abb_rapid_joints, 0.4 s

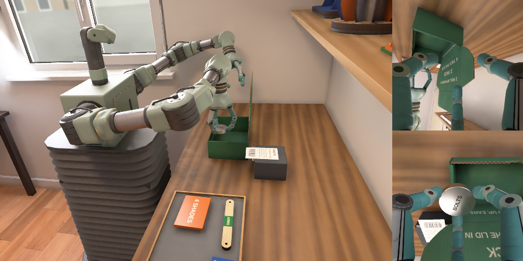R joints 101 9 -81 87 -124 125 158, 480 19 138, 0 0 -100, 53 85 0, 50, tips 0 -34 146, 29 16 146, -28 16 146. L joints 118 66 -104 82 -78 93 46, 529 358 211, 25 -59 -77, 59 72 -36, 68, tips 0 42 146, 36 -21 146, -36 -21 146. Torso joints 244. Base. Camera 596 -934 622, -19 87 -46, 98 18 -7
T_ROB_R: MoveAbsJ [100.6,9.2,-81.4,87.3,-123.9,125.3,158.0], vmax, fine, tool0;
T_ROB_R: g_MoveTo 50.1;
T_ROB_R: Set_thumb [0.0,-33.8,146.3];
T_ROB_R: Set_index [28.6,16.1,146.2];
T_ROB_R: Set_middle [-28.2,16.3,146.3];
T_ROB_L: MoveAbsJ [118.1,66.2,-103.5,82.1,-77.7,92.8,46.0], vmax, fine, tool0;
T_ROB_L: g_MoveTo 67.9;
T_ROB_L: Set_thumb [0.0,42.2,146.4];
T_ROB_L: Set_index [36.2,-21.1,146.2];
T_ROB_L: Set_middle [-36.1,-21.0,146.3];
Set_torso [244.1];
Set_base [0.0,0.0,0.0];

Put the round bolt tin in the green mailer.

T_ROB_R: MoveAbsJ [100.7,-8.4,-83.2,66.3,-124.7,122.2,155.9], vmax, fine, tool0;
T_ROB_R: g_MoveTo 35.5;
T_ROB_R: Set_thumb [0.0,-11.3,137.9];
T_ROB_R: Set_index [3.3,1.0,133.9];
T_ROB_R: Set_middle [-2.0,-1.4,133.3];
T_ROB_L: MoveAbsJ [118.1,66.2,-103.5,82.2,-77.7,92.7,46.2], vmax, fine, tool0;
T_ROB_L: g_MoveTo 68.2;
T_ROB_L: Set_thumb [0.0,42.4,146.4];
T_ROB_L: Set_index [36.5,-21.4,146.3];
T_ROB_L: Set_middle [-36.3,-21.3,146.3];
